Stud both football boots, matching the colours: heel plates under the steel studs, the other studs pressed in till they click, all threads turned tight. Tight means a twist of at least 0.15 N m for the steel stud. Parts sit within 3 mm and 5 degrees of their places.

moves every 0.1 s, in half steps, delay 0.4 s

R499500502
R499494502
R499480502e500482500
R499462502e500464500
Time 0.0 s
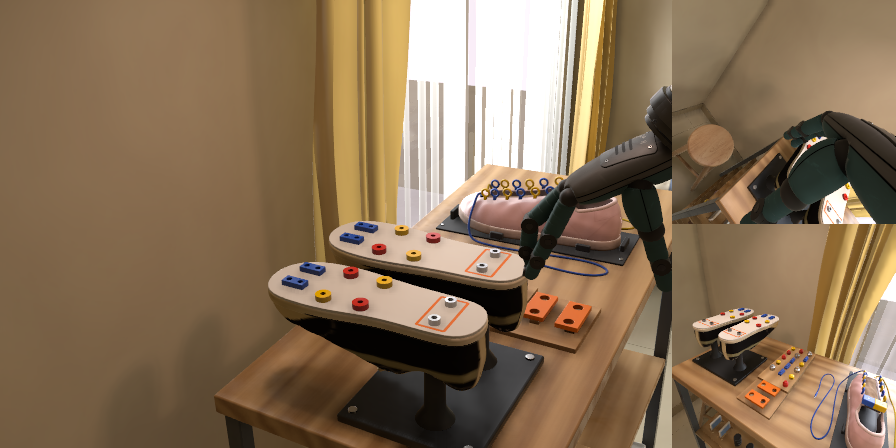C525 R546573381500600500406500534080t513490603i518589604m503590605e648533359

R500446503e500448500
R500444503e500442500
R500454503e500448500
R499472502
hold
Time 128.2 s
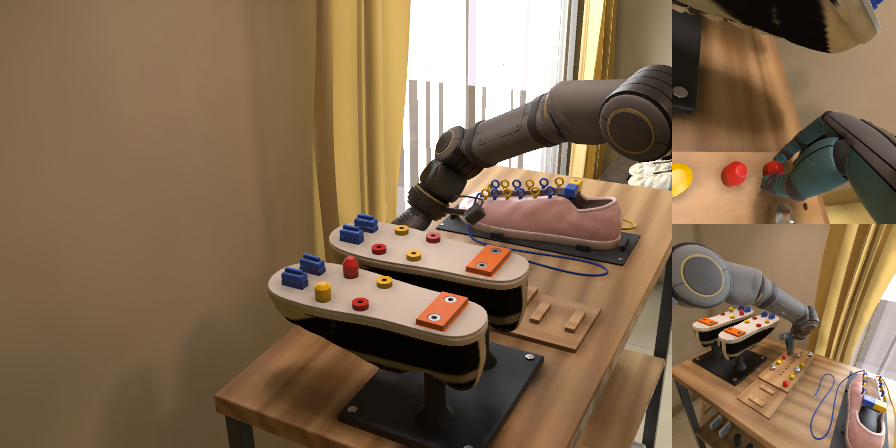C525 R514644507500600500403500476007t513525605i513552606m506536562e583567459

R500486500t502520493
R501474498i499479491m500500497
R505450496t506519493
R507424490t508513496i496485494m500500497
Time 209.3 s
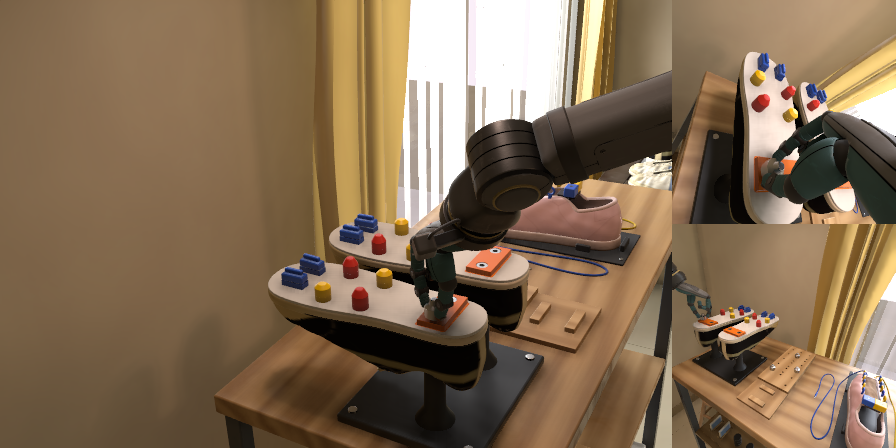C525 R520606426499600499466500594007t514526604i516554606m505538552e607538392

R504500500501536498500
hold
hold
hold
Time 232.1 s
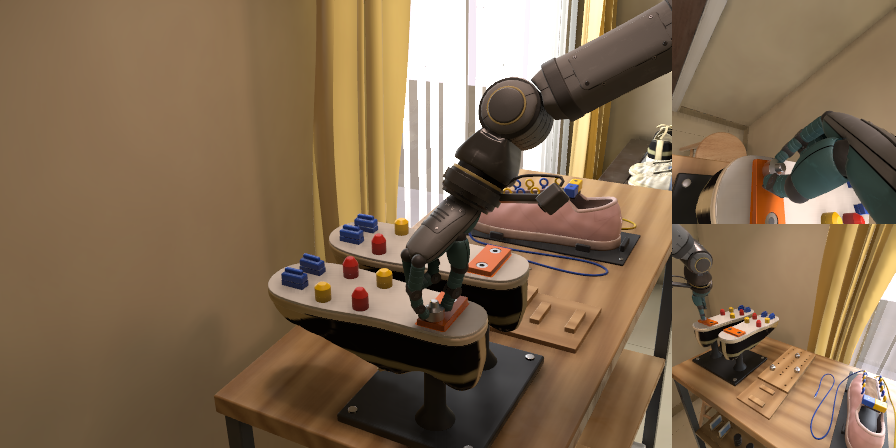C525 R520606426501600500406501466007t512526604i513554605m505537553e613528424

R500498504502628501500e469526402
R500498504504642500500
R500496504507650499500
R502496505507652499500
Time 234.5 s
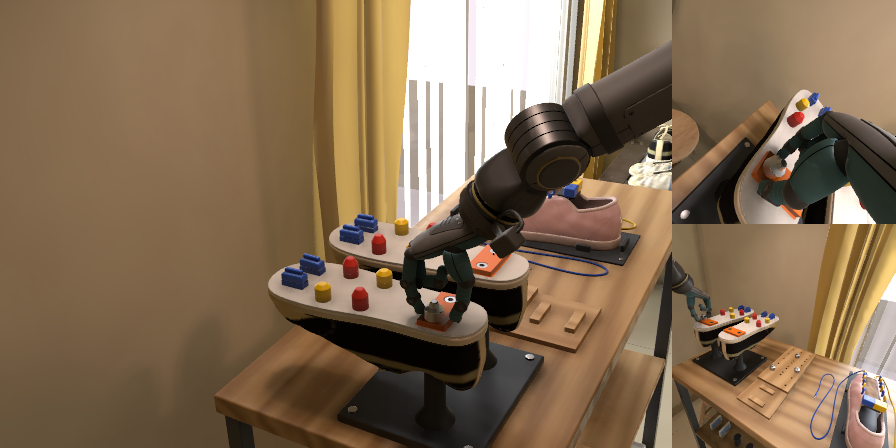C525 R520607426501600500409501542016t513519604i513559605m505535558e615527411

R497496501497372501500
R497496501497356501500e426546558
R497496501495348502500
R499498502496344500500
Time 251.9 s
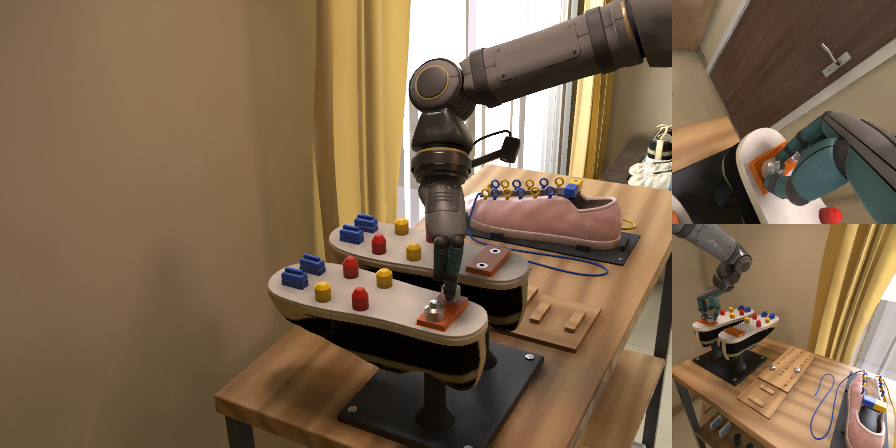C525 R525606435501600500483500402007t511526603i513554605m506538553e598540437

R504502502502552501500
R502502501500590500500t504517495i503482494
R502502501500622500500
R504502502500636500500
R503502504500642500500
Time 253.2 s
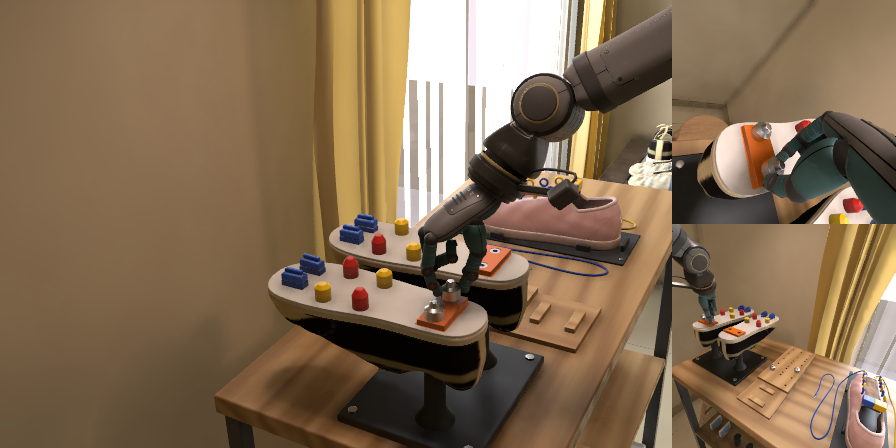C525 R525606435501600501400501494007t512527604i513555605m506538553e619525424

R501502503502614501500
R500502504502630501500
R500502504504640502500
R500502504504644502500
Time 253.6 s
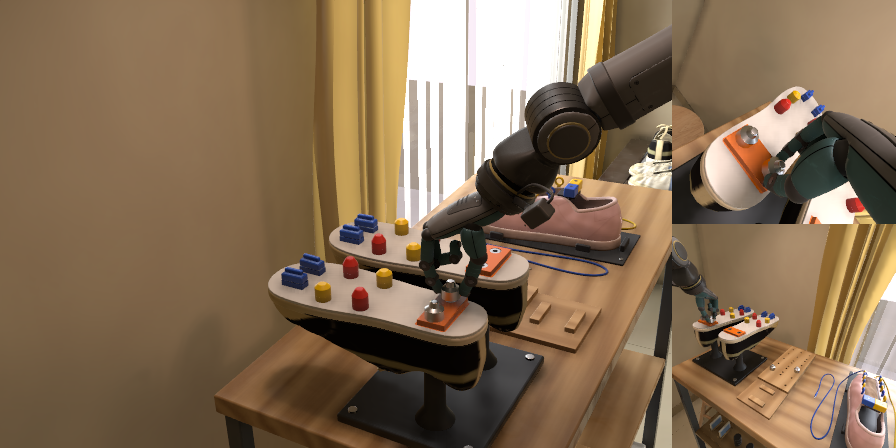C525 R525606435501600499408501540007t512527604i513555605m506538553e620525417

R501502503503644499500
R501502503503644499500
R501502503501644498500
R501504503500644500500
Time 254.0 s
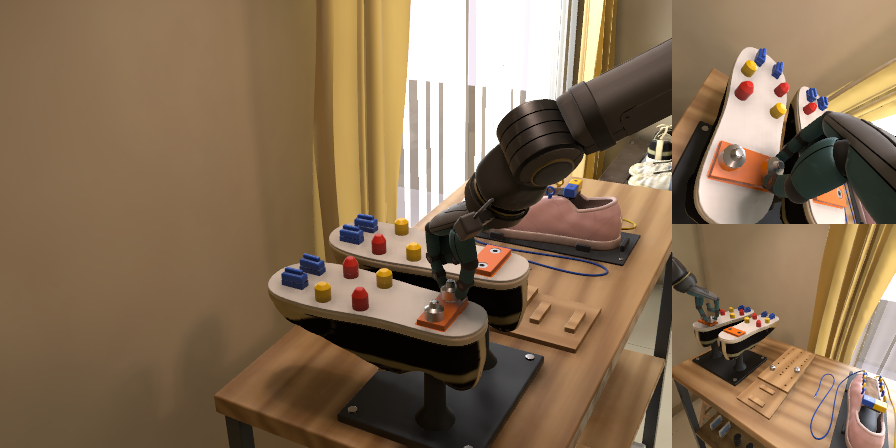C525 R525606435500600499454501589007t512526604i513554605m506538553e614528408

R501504503500642500500t504517494i503485494
R501504503500620500500t502508498i501493498
R503504504501584498500t501500500i499500500
R501502503499518497500t500499500i499501500
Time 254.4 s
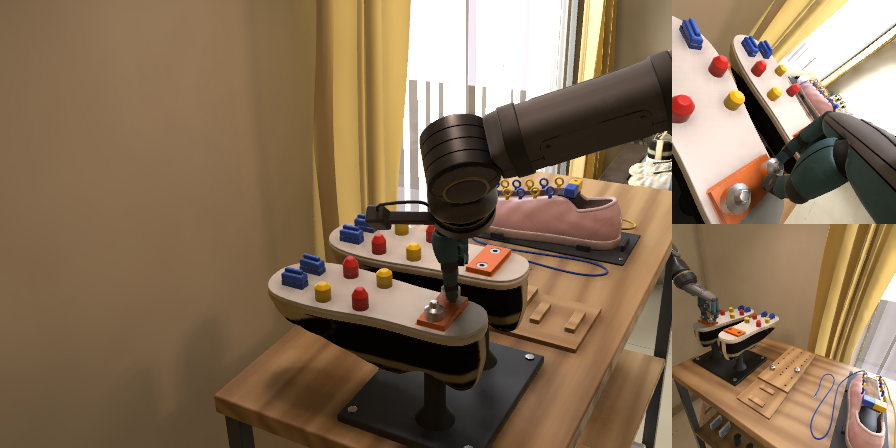C525 R525606435500600500529500596008t511525604i513553605m506538553e599540399

R501502503501450498500t501499500i500502500
R501500503500394500500t501499500i500502500
R504498502500364500500t501497500i500503500
R504498502500352500500t501495500i500504500m500499504
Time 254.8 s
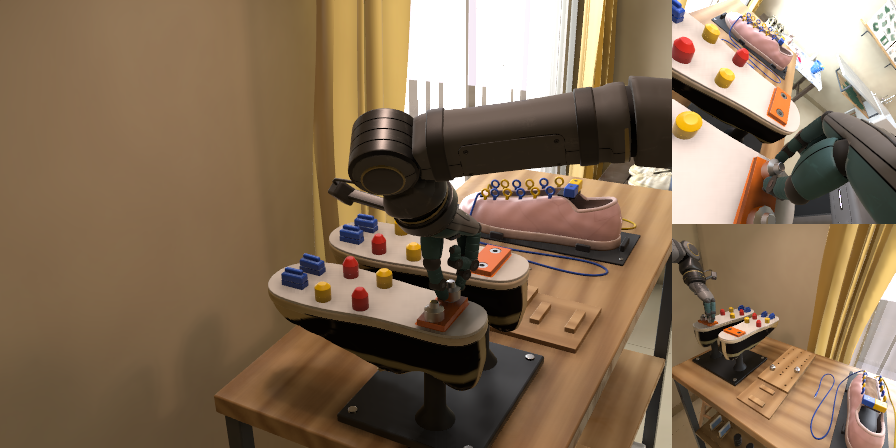C525 R525606435499600500578500562010t511524605i513554605m506538553e584554404

R503498499501350498500m500500505
R503498499501348498500t501498500
R501500498500348500500t501500500m499500505
R501500498500352500500
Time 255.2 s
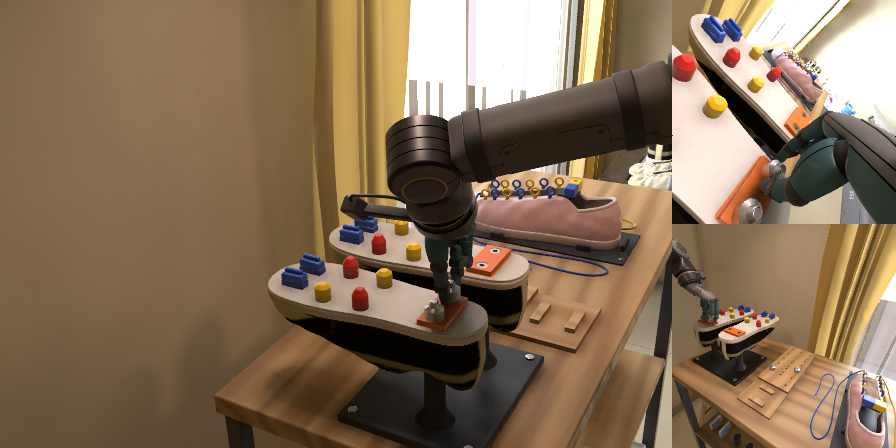C525 R525606436499600500538500592014t512521605i513557605m506538553e592546400

R501500498499356502500m500500502
R503500499499366502500m500500502
R502498501499380502500
R500496504501394503500
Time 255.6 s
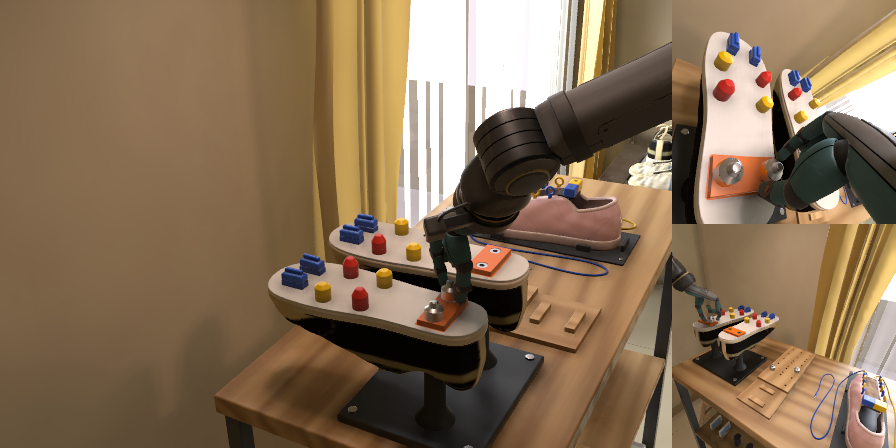C525 R525606436501600500459500591018t512518605i513560605m505538559e609531404

R497496505501402503500e509498555
R497496505501402503500m500499501
R497496505499400502500e488508561
R498494504497392501500
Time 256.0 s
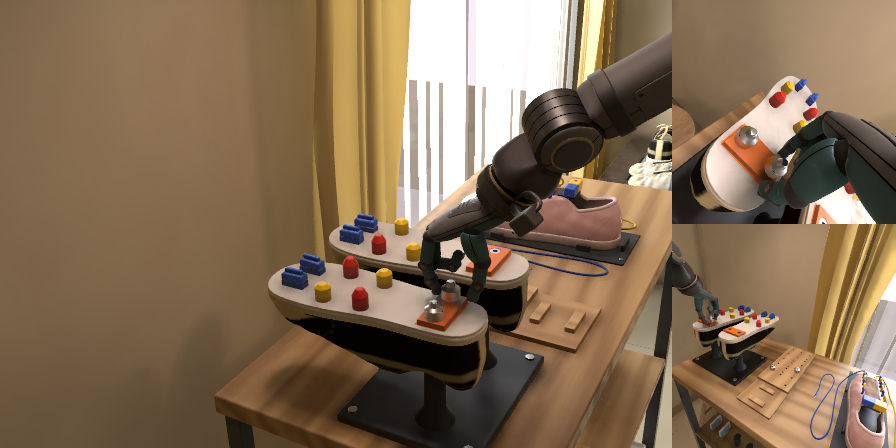C525 R526606435501600499409502541017t513519605i513560605m505537561e619525415

R496494503497378501500
R497496501497362501500
R497496501496352503500
R499498502496350503500
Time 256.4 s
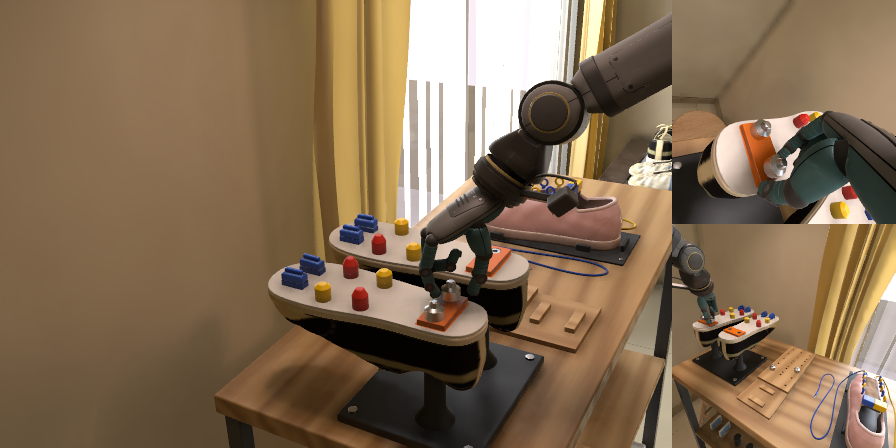C525 R526606435501600501401501490017t513519605i513560605m505536562e620525423

R499498502497350501500
R501500503498350499500t500505500i500496500
R501500503498350499500t500506500
R503502504498366499500i500496500
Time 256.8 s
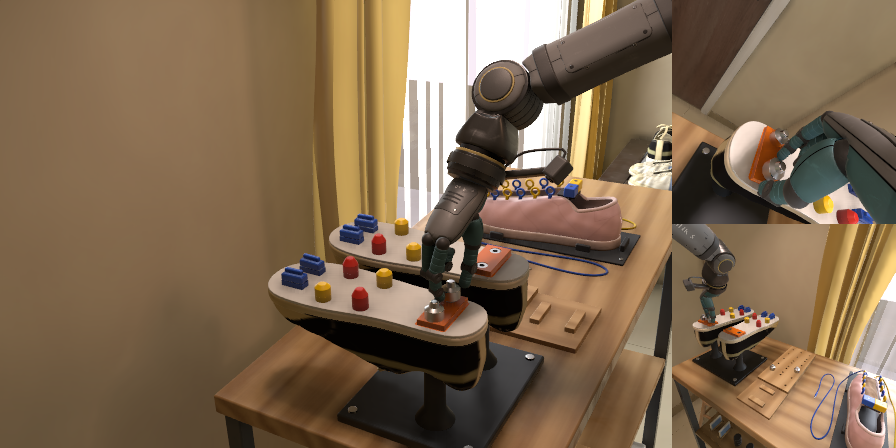C525 R525606435501600501432501427017t513519605i513560605m505536562e612530434

R503500504500410500500t500505500i500495500
R504500502500452500500t500504500
R504498502t500502500i500498500
Rt500509497i501492497m500500499
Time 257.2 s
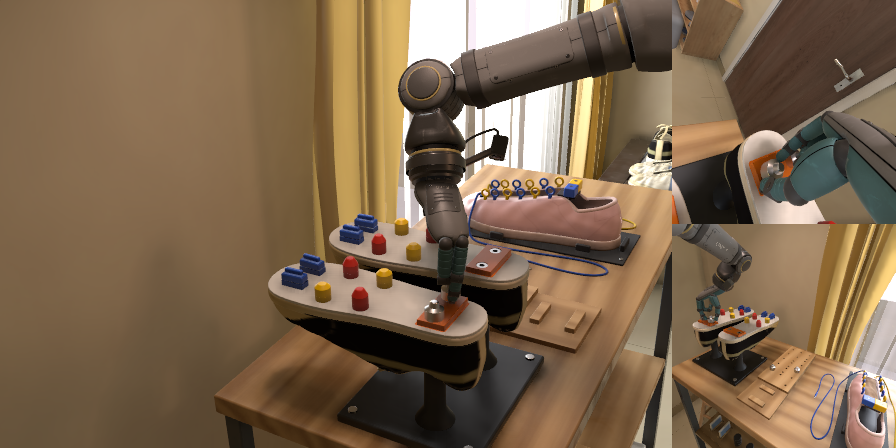C525 R525605435500600500507500400011t513523605i513557605m505536562e597543443

Rt501515495i503485495m500500497
R500498500501502498500t502519493i503482493
R500498500501512498500i503483494m500500497
R500498500500528500500i503482494m500500497
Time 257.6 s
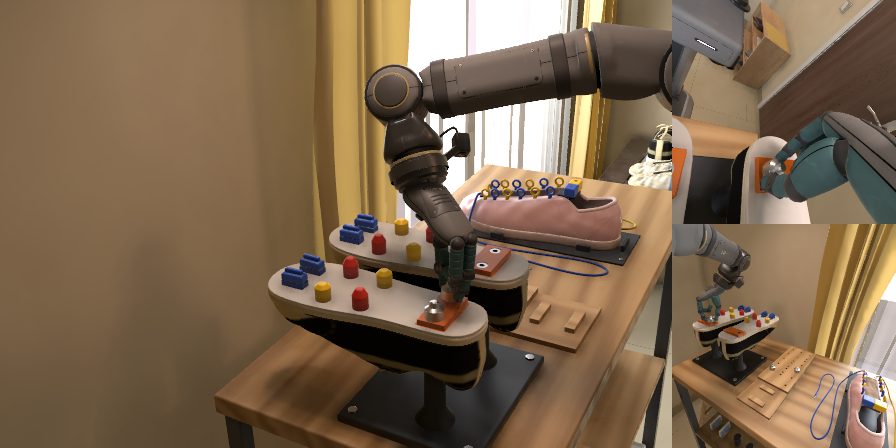C525 R525606435500600500536500407009t513524605i512556606m505536562e589552443

R500498500500552500500
R501498498500576500500m500500497
R503498499500604500500
R502498501500626500500
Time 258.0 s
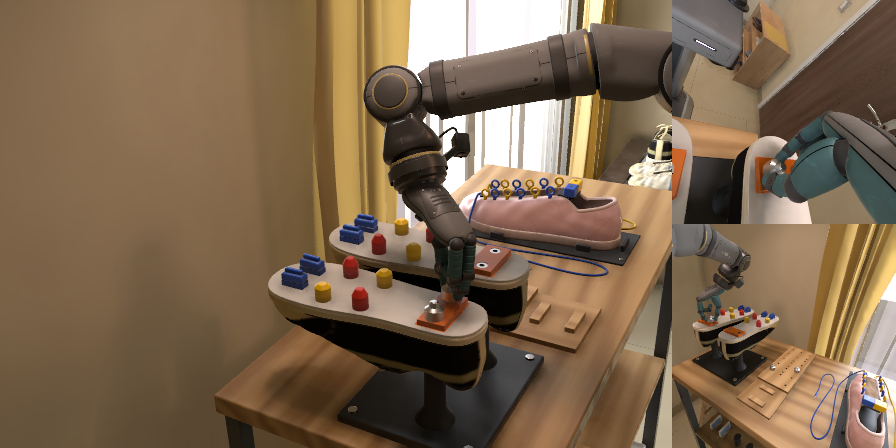C525 R525606435500600500534500406006t513526604i513554605m505536559e589552443

R502498501500642500500t503519493m500500498
R502498501500648500500
R501498503502652501500
R501498503502652501500m500501498
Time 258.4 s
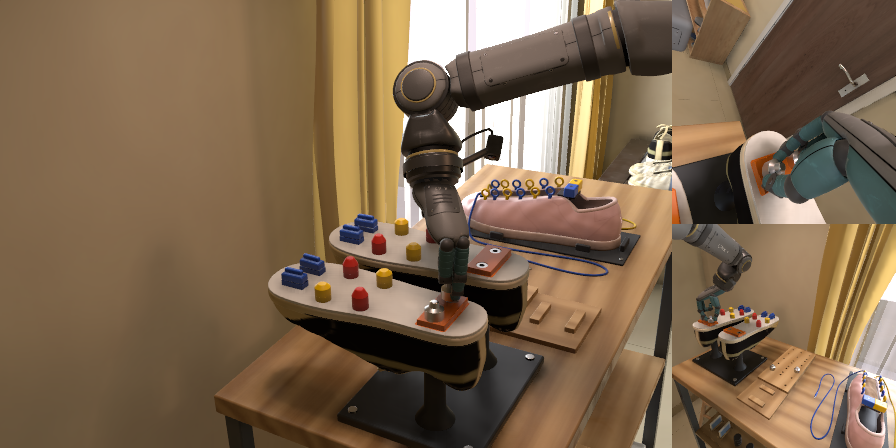C525 R525606435500600500493500400007t512525604i515553605m505536556e596544443

R501498503502640501500
R501498503501624503500e547472430
R501498503501610503500
R501498503501600503500t505518494e519490440
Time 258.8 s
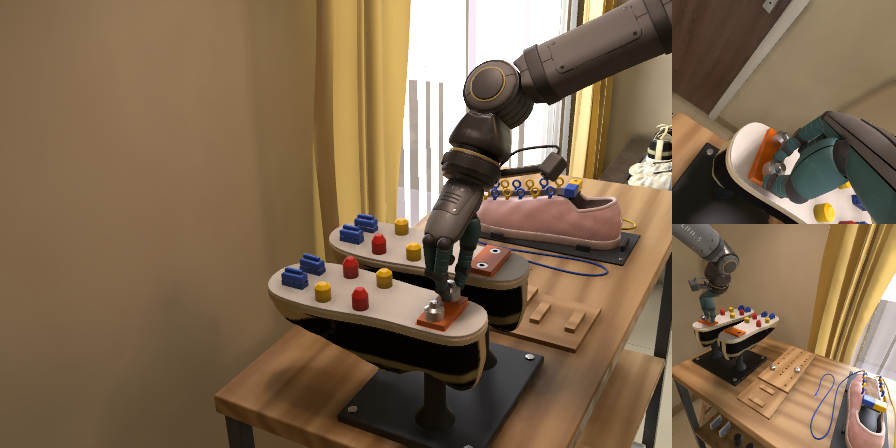C525 R525606435501600500424501435006t512526604i515553605m505536554e611531436

R501498503501596503500
R501498503502592501500
R499498502502600501500
R499498502503616499500
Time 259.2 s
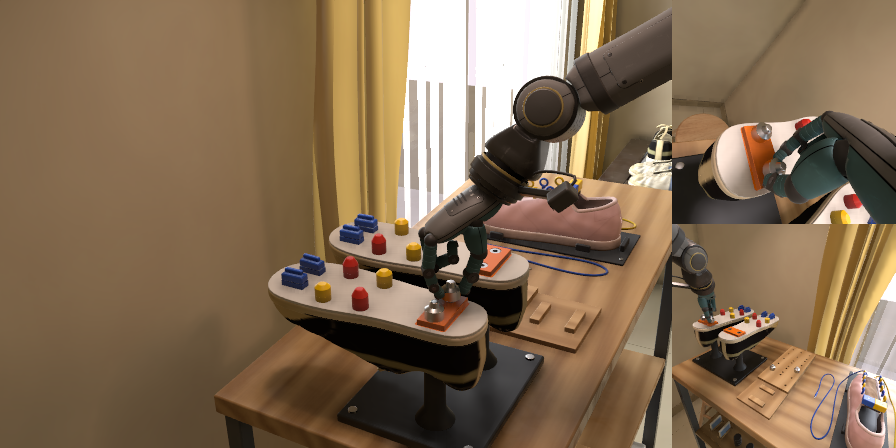C525 R525606435501600500400501498006t512527604i515554605m505537553e620525425

R498498504504632500500
R500498504504644500500
R500498504505650498500e410556423
R500498504505652498500
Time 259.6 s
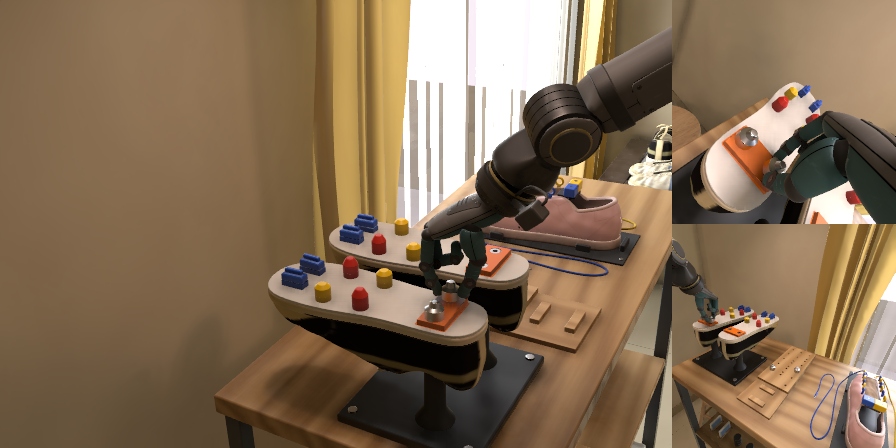C525 R525606435501600498412502547006t513527604i515555606m505537553e620525417

R501498503503652499500
R501498503503652499500
R502498501503634499500t502511497i500490497
R502500501501596498500t500501500i500499500
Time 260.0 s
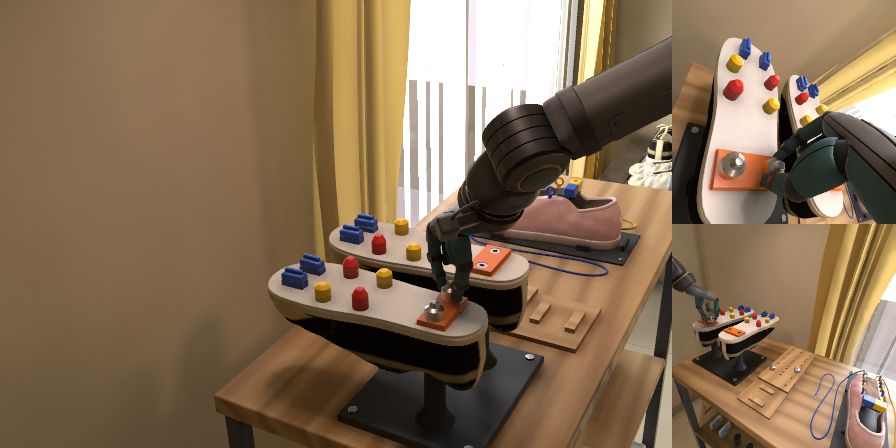C525 R525606435500600499469501595007t515526605i515554605m505537553e611529408

R504498502501534498500t500499500i500501500
R503498504500460500500t500499500i500502500
R503498504500402500500t501499500i501502500
R502498501500366500500t501498500i501503500
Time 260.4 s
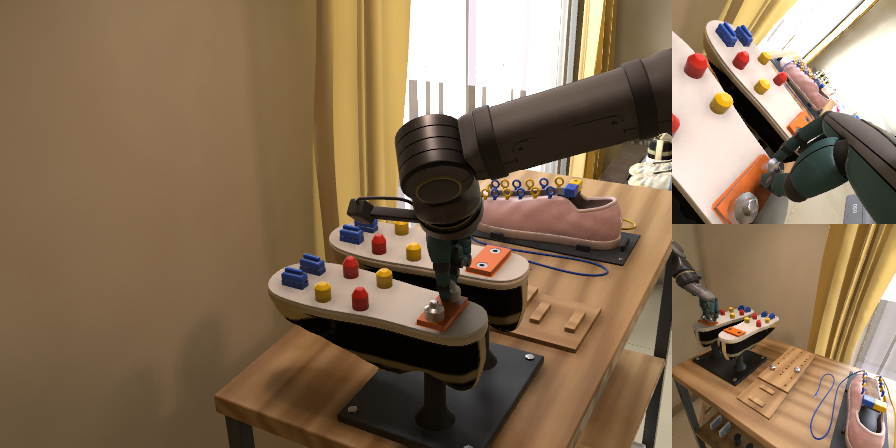C525 R525606435500600500546500589008t515525605i515554605m505537553e594543401

R502500501501350498500t499495499i499504500m500499503
R503500499501344498500t498495499i498503500m500500505
R501500498500344500500t497497499m500500505
R502500496498348499500t498499500i498501500m500500505
